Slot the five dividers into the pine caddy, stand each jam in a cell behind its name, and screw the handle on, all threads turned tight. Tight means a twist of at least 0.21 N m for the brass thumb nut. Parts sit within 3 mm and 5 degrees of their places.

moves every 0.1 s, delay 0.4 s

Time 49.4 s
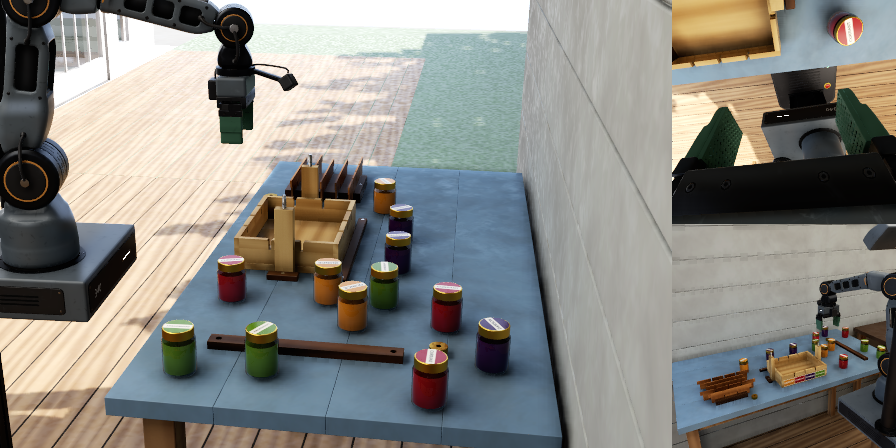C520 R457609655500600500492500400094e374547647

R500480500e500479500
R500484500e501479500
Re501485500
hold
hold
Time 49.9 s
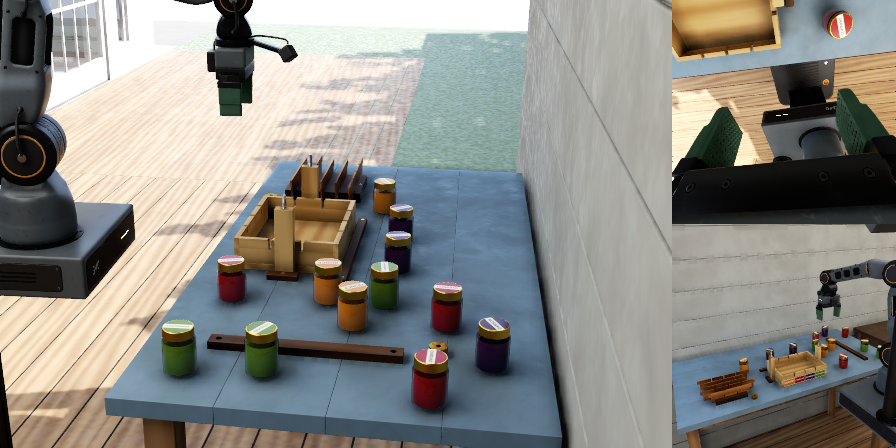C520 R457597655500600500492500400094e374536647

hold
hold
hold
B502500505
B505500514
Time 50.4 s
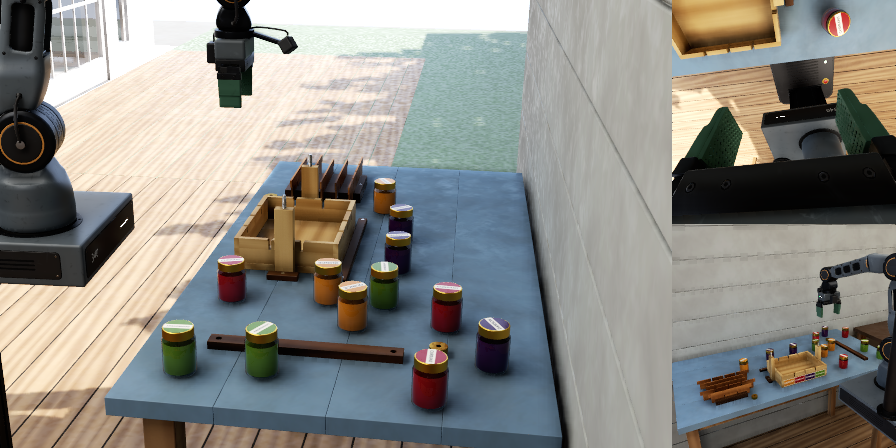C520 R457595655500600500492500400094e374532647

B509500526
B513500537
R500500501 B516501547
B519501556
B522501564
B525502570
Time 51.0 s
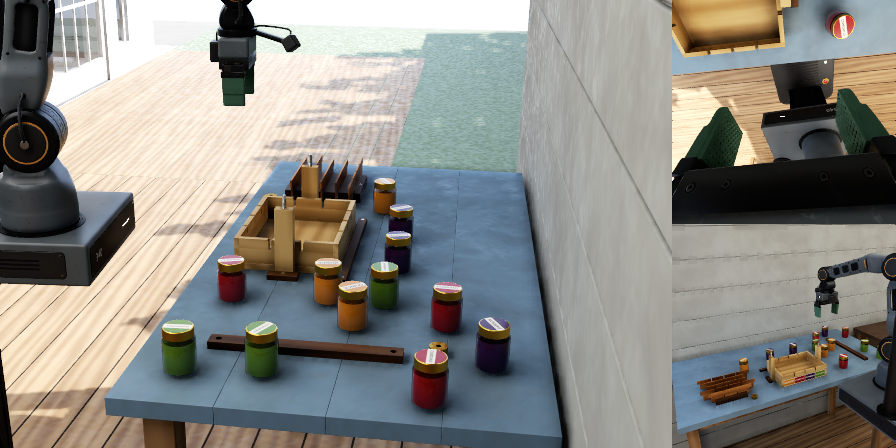C520 R459595660500600500497500400094e377532648

B527502576
R500499501 B529502580
B530502582
B530502584
B529502583
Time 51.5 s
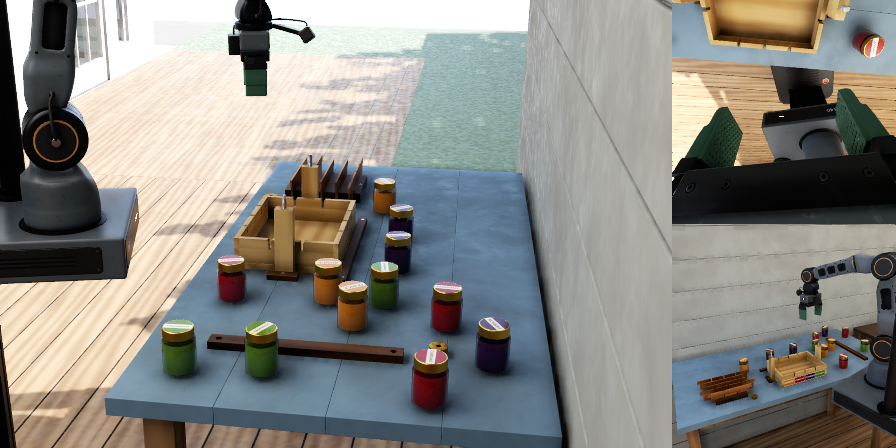C520 R464595684500600500519500402094e388532655

B528502581
B527502578
B526502573
B524502565
B521502556
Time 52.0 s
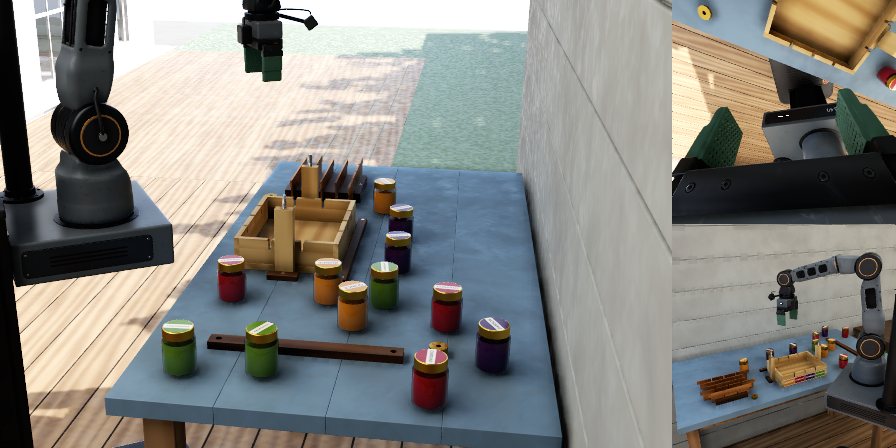C520 R464595717500600500547500412094e400532666

R500500499 B517501547
B513501538
B510501528
B507501518
R501500499
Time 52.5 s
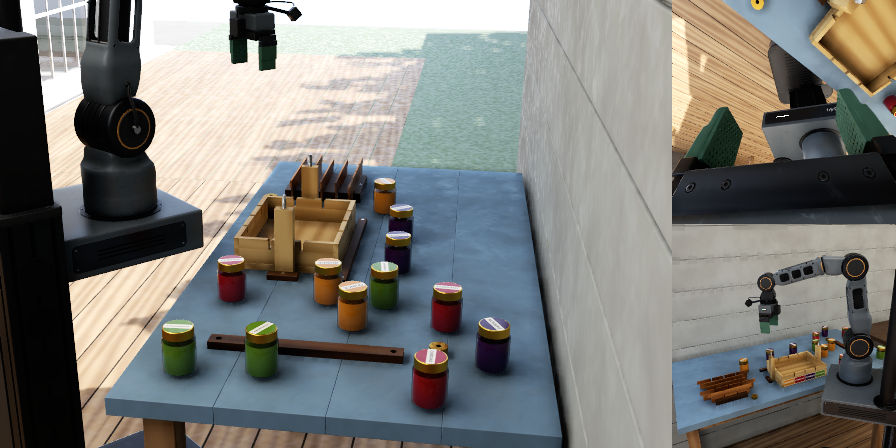C520 R456595743500600500567500426094e406532677

R501500499
hold
hold
R501502501500500500460 B500500500
R505509504500498500460
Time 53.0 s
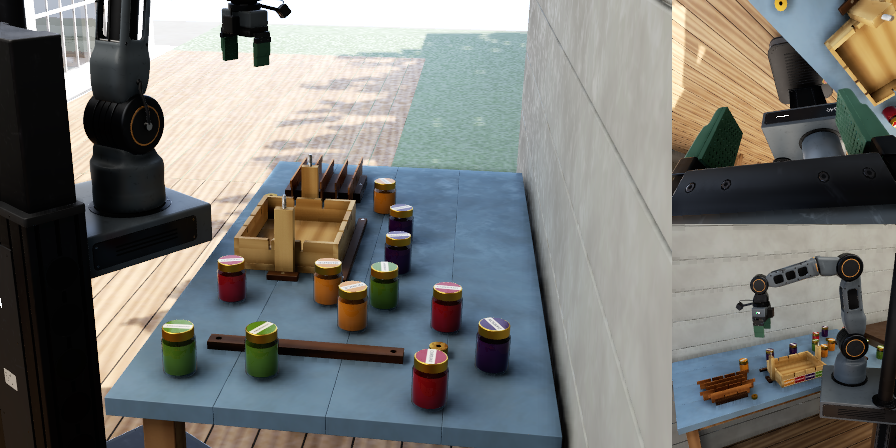C520 R453595750500600500572500431094e407532680

R510518509500495500460
R517530516500491500460
R522538520500489500460
R525544522500488500460
R526545523500488500460
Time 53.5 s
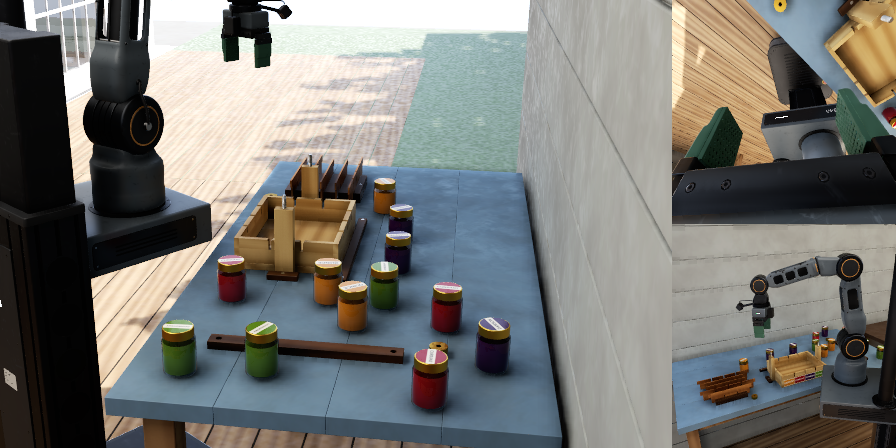C520 R454598751500600500573500432087e409533683

R526546523500487500465
R526546524501487499500
R526546524501487499500
R526545523500488500500
R525546523500488500500
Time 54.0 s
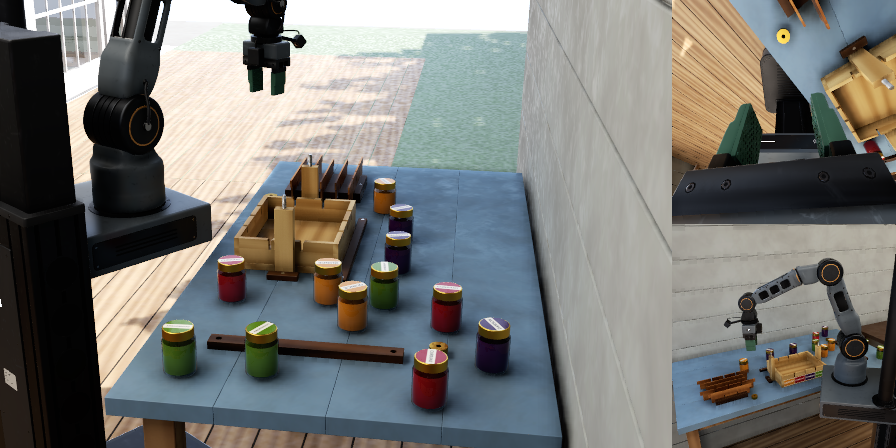C520 R466618762500600499585500448042e422539700

R525546523501487500500
R524545522501487499500
R522544520501488499500
R517538515500490499500
R511528510500493500500
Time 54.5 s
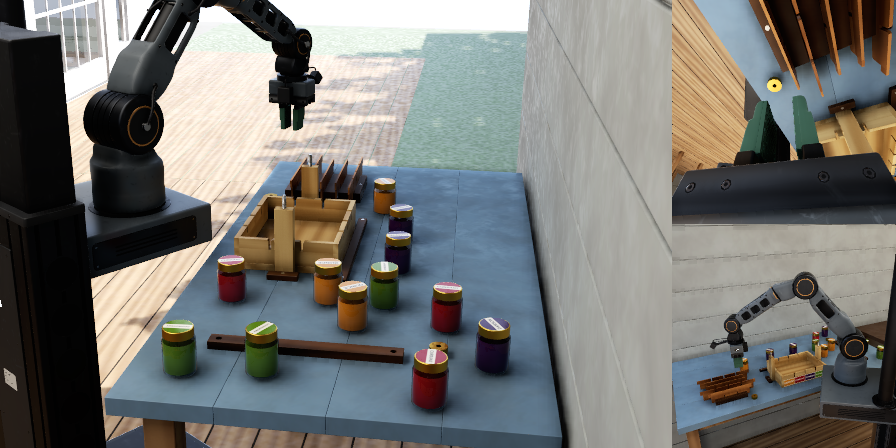C520 R479642774500600499595500469020e436555716

R506515505
hold
hold
hold
R501504500
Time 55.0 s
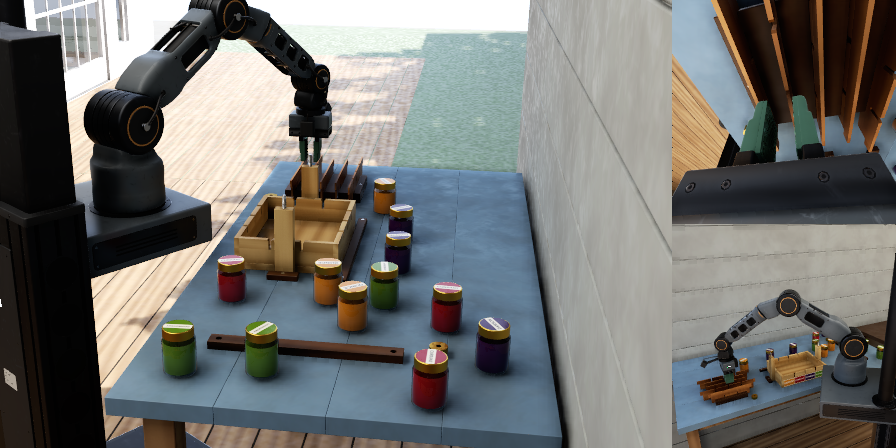C520 R488661782500600499599500486020e443569725

R502509500
R502513501
R501515501
R500517500
R500517500
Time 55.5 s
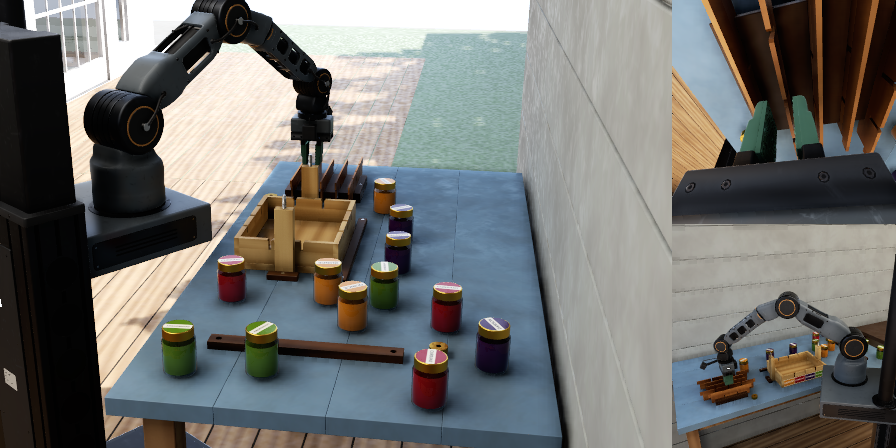C520 R488662782500600499599500486020e444570725

R500510500
R500504500
hold
R500500500501499500480
hold
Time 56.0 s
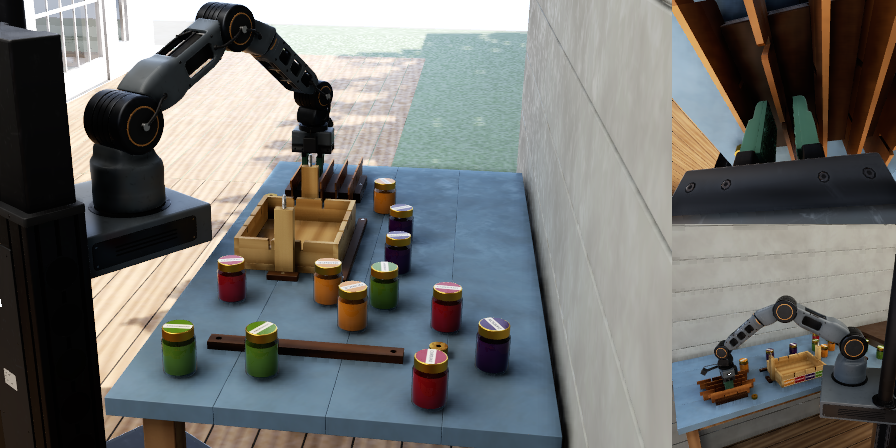C520 R489670782500600499599500486020e445574727

R500499499500500500500
hold
R500500500
hold
hold
hold
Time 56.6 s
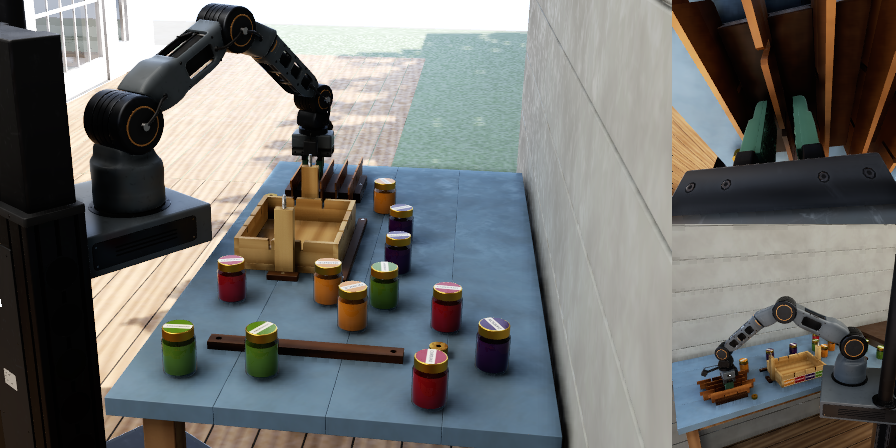C520 R489670782500600500599500486014e445574727

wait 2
R500489500
R500477500
R501463498
R501456495
R501450487
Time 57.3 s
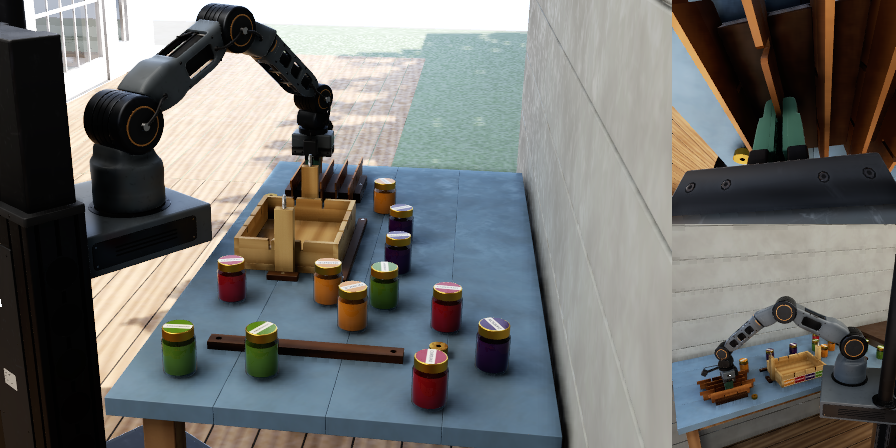C520 R489670782500600500599500486004e445573727

R500449479
R501451470
R501456464
R502461458
R502465453
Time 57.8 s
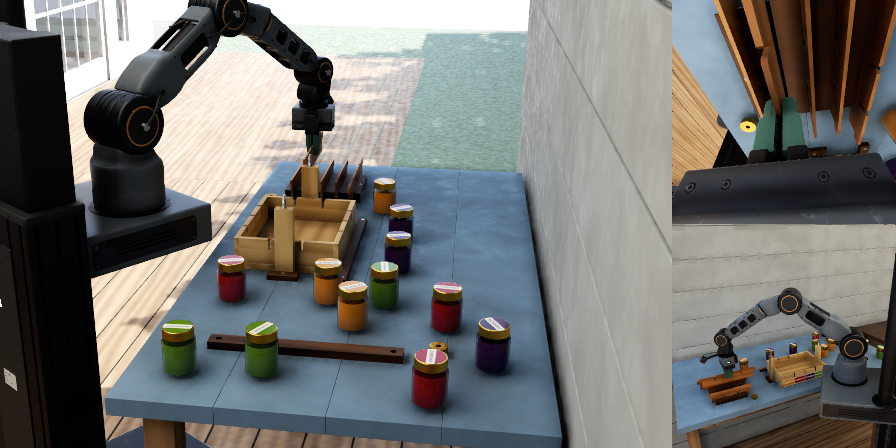C520 R489649778500600500599500486004e441560719

R502470450
R502473448
R502477446
R502479444
R502481444
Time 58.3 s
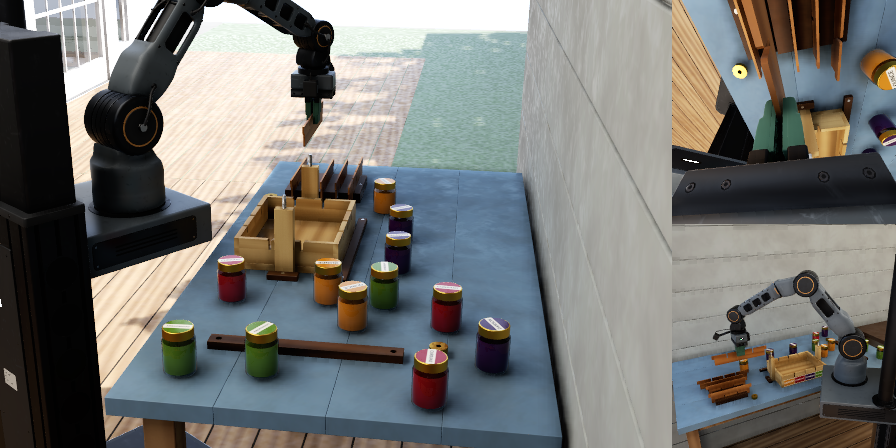C520 R490628758500600500599500486004e433544701

R502483444
R502487443
R502491442
R502500442
R502510443
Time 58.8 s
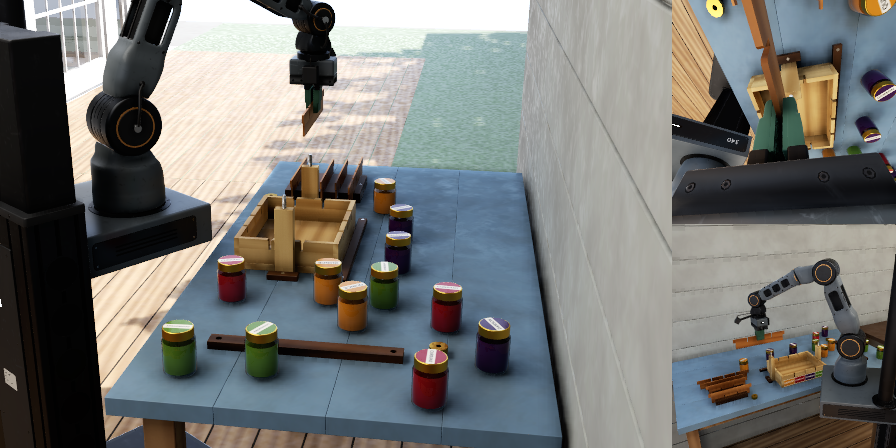C520 R490616730500600500599500486004e423536686

R502524449
R502536456
R501547466
R500553475
R500555484
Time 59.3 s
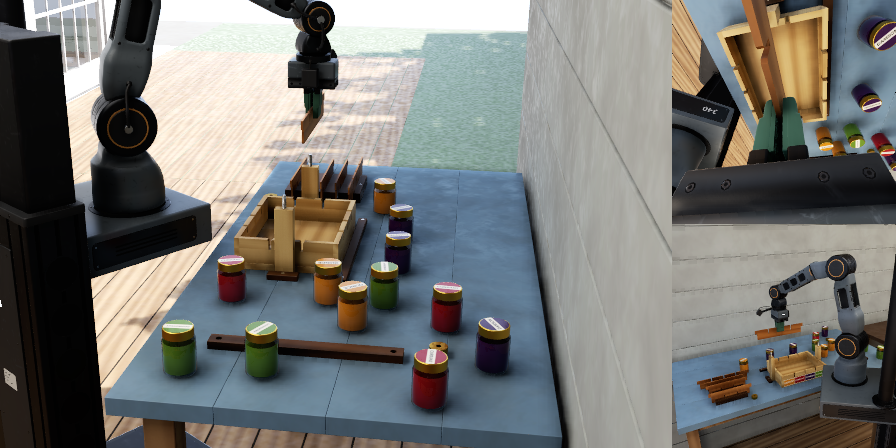C520 R491616701500600500599500486004e417534677

R500554490
R500545495
R500533497
R499517499
R499506500
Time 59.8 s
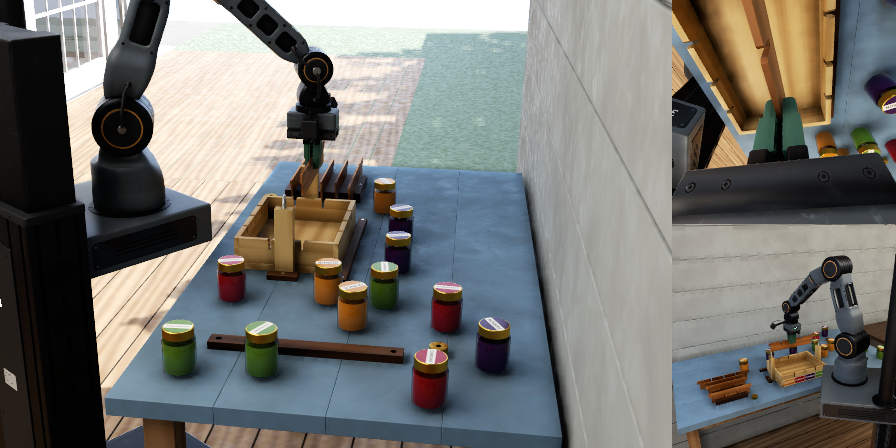C520 R491641687500600500599500486004e430537677

hold
hold
R501502499
R502505499
R502510500
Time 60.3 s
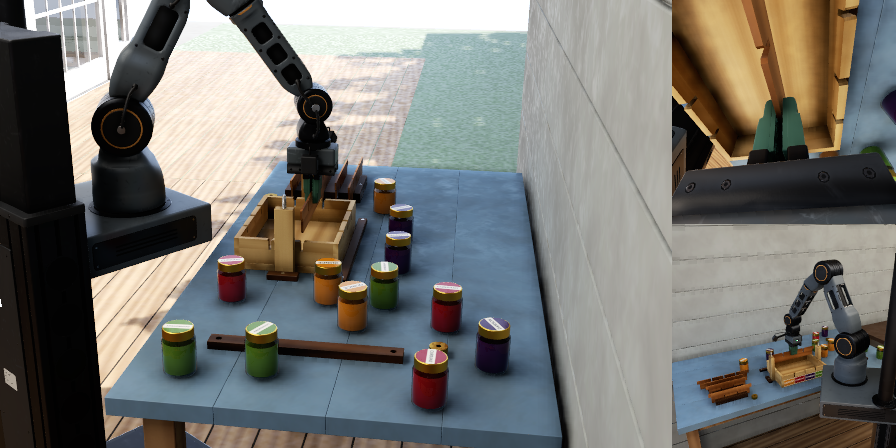C520 R491653686500600500599500486004e436540678

R501514500500500499500
R500517500
R499518500
R499518500
R500518500
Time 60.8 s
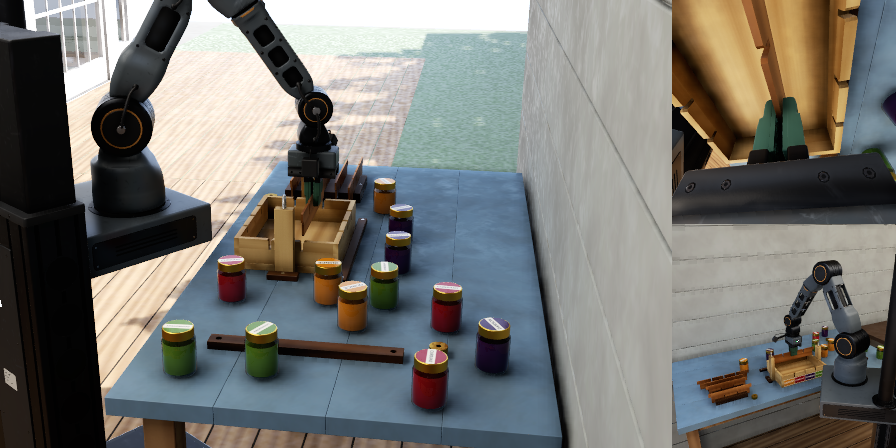C520 R492656686500600500599500486004e439542678

R500518500
R500517500500500500516
R500511500
hold
hold
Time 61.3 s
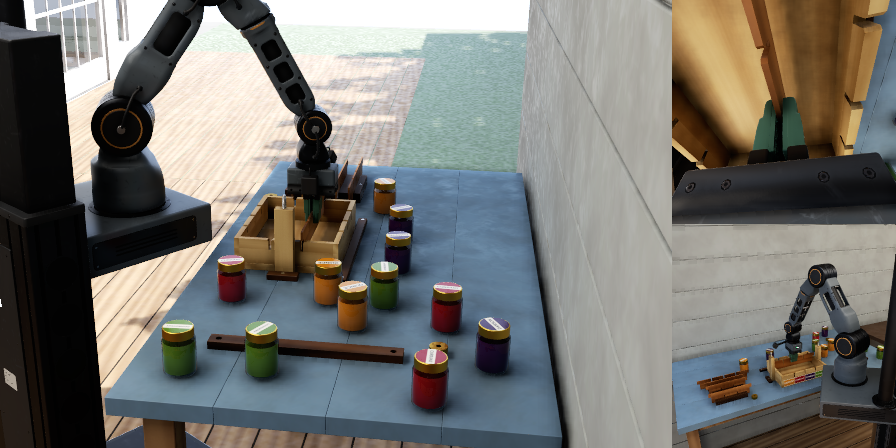C520 R492665686501600500599499486004e446546679

hold
hold
hold
hold
R500490500
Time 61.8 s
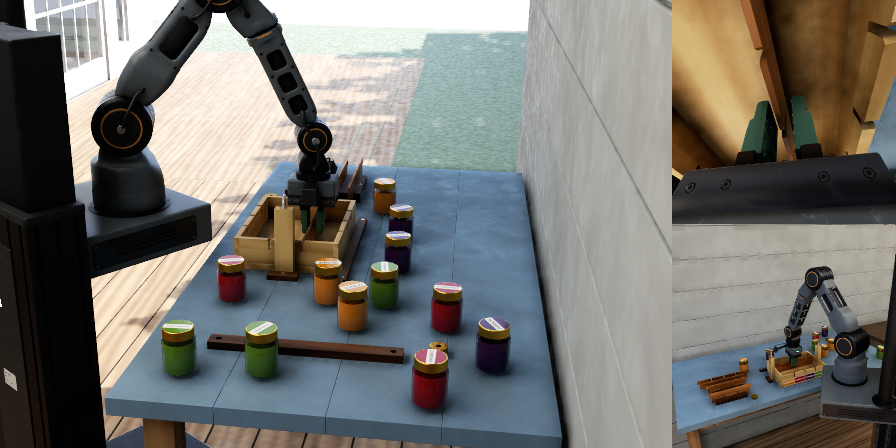C520 R492669686501600500599499486020e448547679

R500478500
R500467501
R501461505
R504457513
R506456522
R509463534
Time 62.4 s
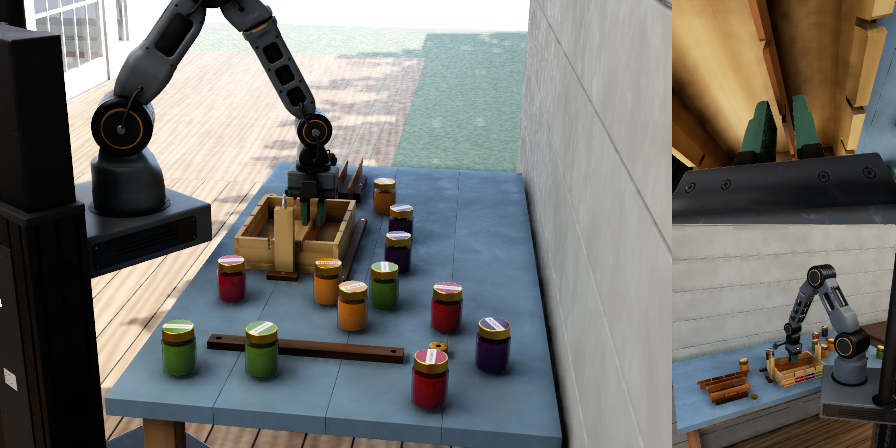C520 R492661686501600500599499486020e442543678

R511473543
R512485550
R513493552
R513500553
R513505553
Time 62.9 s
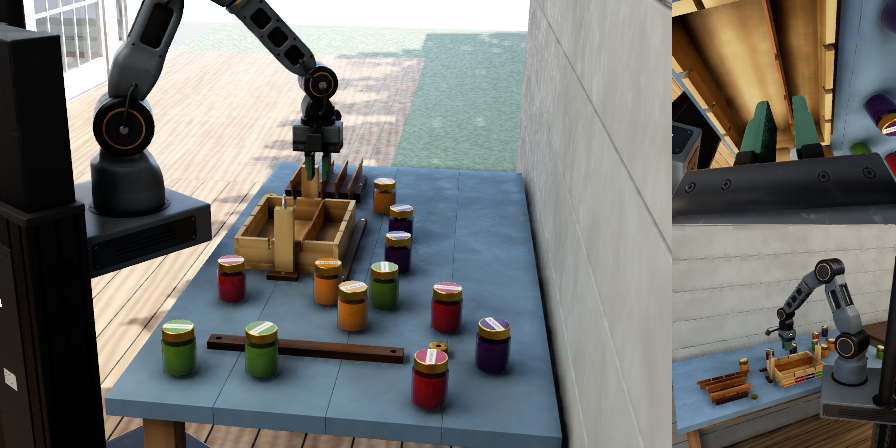C520 R495641699501600500599499486020e432538681

R513508553
R513510553
R513512552
R513513552
R513513552
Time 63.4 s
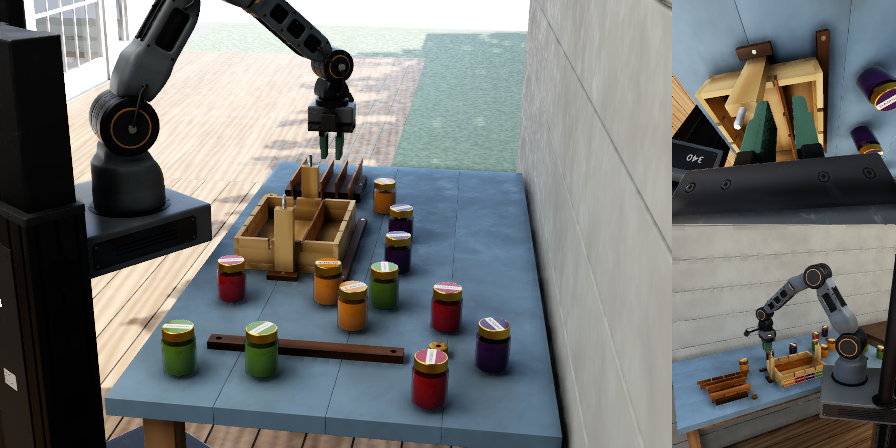C520 R502641726501600499599499486020e440545693

R513514552
R513516551
R513518550
R512521548
R511523544
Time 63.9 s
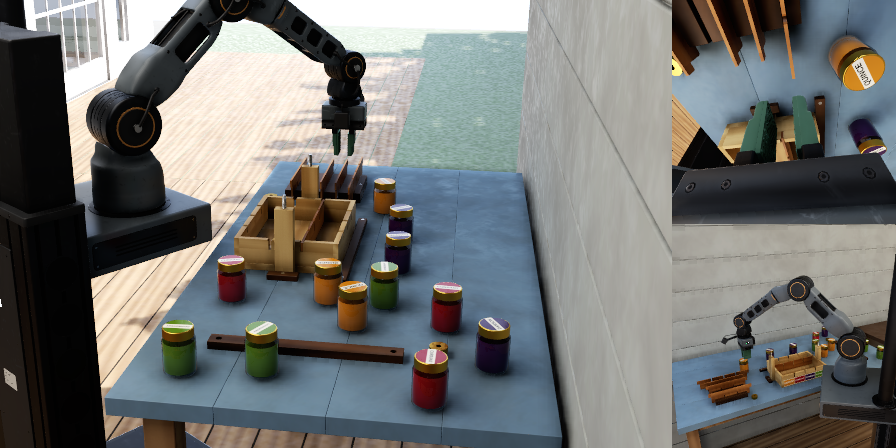C520 R508647753500600499599499486020e449559708

R508524532
R505522519
R503514507
hold
hold
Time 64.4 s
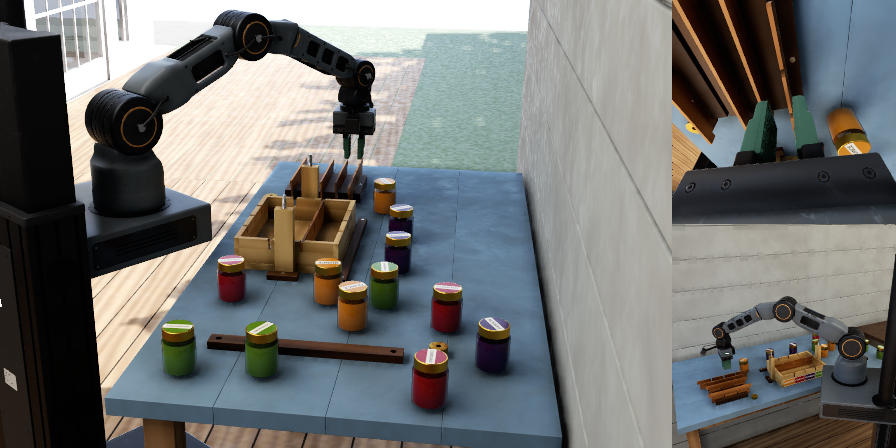C520 R514657776500600499599500486020e455581722

hold
R501505500
R501510500
R500514500
R500515500
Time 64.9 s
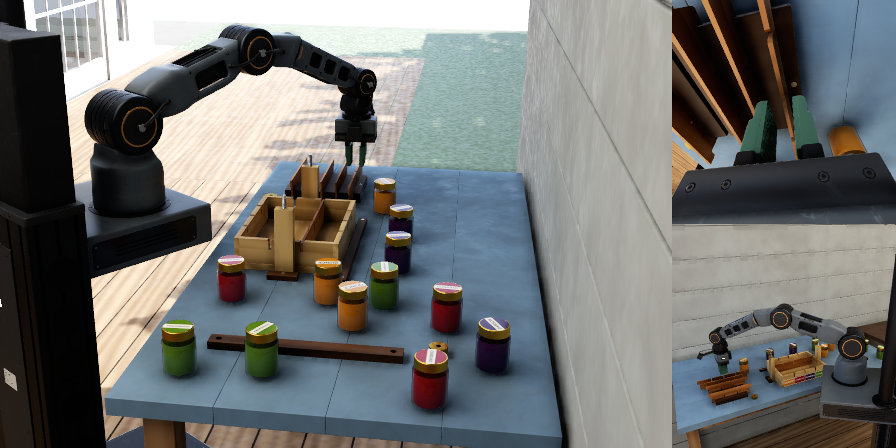C520 R515660778501600500599499486020e456584723

R500517500
R500518500
R500511500
R500504500
hold
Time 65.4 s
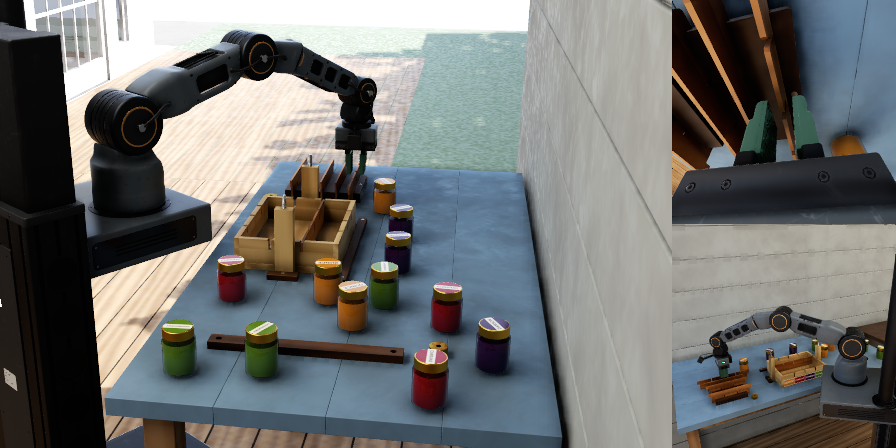C520 R515667778501600500599499486020e457588724

R500500500500500500480
hold
hold
hold
hold
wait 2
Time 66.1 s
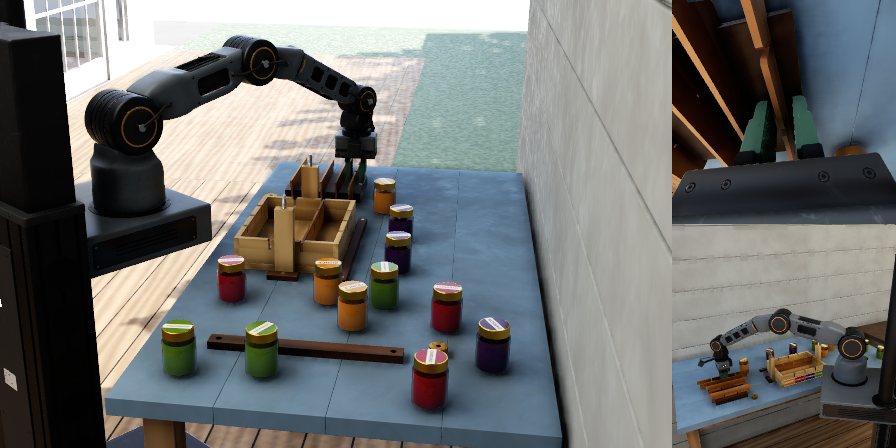C520 R515670778501600500599499486017e457590724

hold
R500489500
R500477500
R499463498
R498456495
R495451488
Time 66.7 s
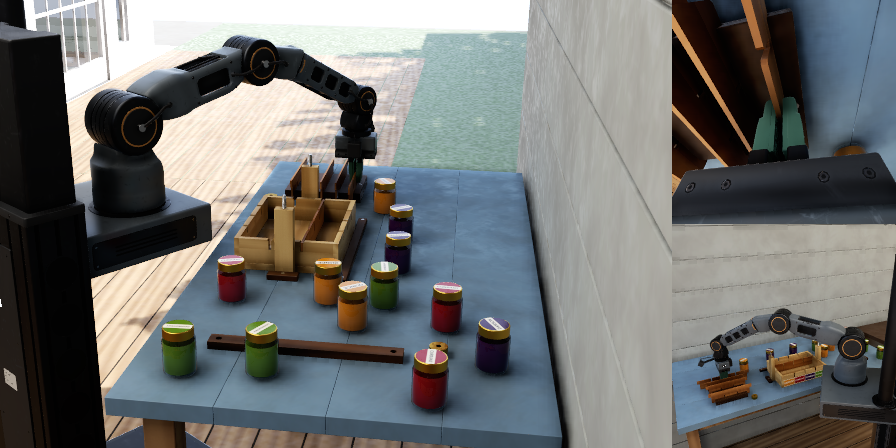C520 R515670778501600500599499486004e457589724

R492451480500500501500
R488455470
R484462461
R480472454
R479479450
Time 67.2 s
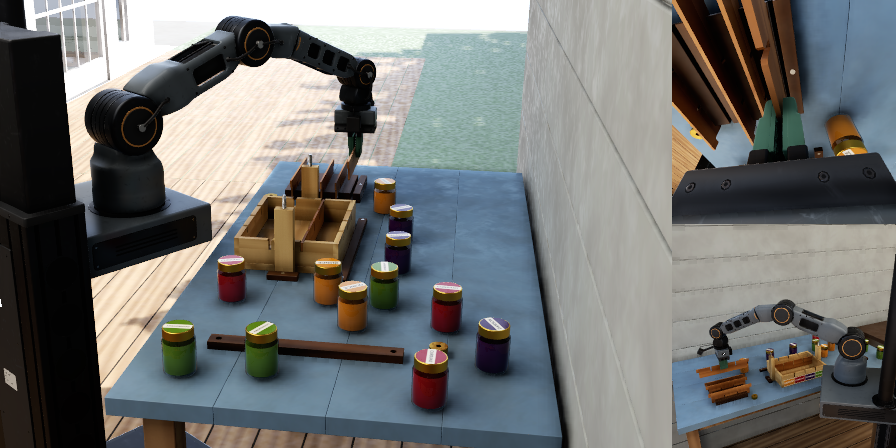C520 R513649775501600500599499486004e453573719

R478483449
R478483449
R478483449
R479484448
R479484448
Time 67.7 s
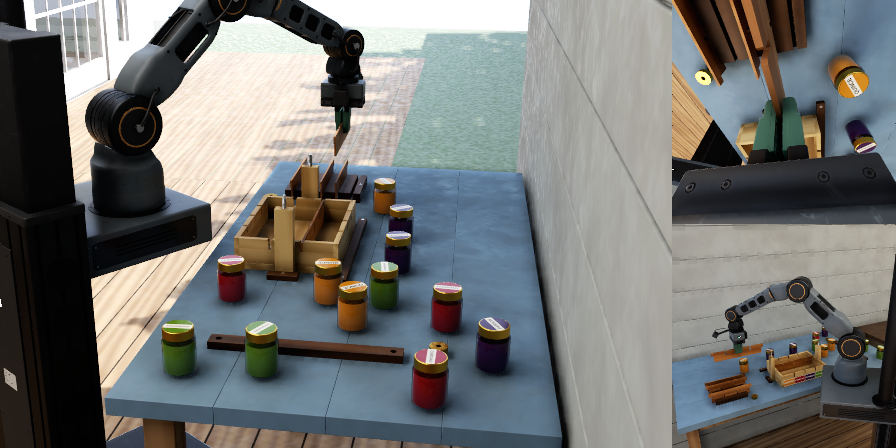C520 R504633753501600501599500486004e441550703

R479484449
R478483449
R478484448
R478486448
R479491449499500500500
